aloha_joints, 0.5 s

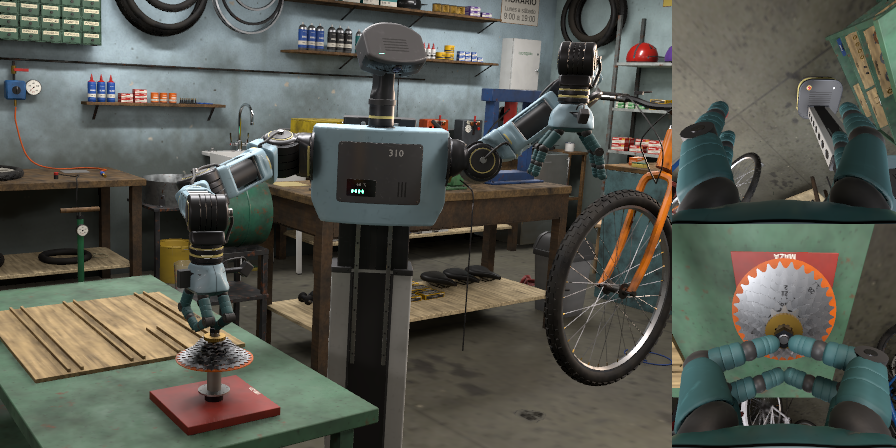R joints 70 36 -63 58 -112 94 161, 595 -311 145, 0 0 -100, 80 59 0, 7, tips 19 -11 109, 19 12 109, -19 6 108, -19 -7 108. L joints 12 128 10 107 133 -99 110, 352 370 444, 0 0 -100, 0 -100 0, 112, tips 19 66 131, 19 -66 131, -19 -66 131, -19 66 131. Torso joints 719. Base. Camera 1946 -57 595, -98 -2 -17, -3 100 4
[0.202, 2.229, 0.180, 1.863, 2.318, -1.720, 1.914, 1.00, 0.019, 0.066, 0.131, 0.019, -0.066, 0.131, -0.019, -0.066, 0.131, -0.019, 0.066, 0.131, 1.216, 0.630, -1.092, 1.012, -1.950, 1.635, 2.805, 0.06, 0.019, -0.011, 0.109, 0.019, 0.012, 0.109, -0.019, 0.006, 0.108, -0.019, -0.007, 0.108, 0.719, 0.000, 0.000, 0.000]

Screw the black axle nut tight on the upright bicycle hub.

[0.205, 2.229, 0.179, 1.865, 2.317, -1.721, 1.915, 1.00, 0.019, 0.066, 0.131, 0.019, -0.066, 0.131, -0.019, -0.066, 0.131, -0.019, 0.066, 0.131, 1.216, 0.628, -1.093, 1.011, -1.952, 1.633, 2.804, 0.13, 0.019, -0.016, 0.109, 0.019, 0.016, 0.109, -0.019, 0.015, 0.108, -0.019, -0.015, 0.108, 0.719, 0.000, 0.000, 0.000]
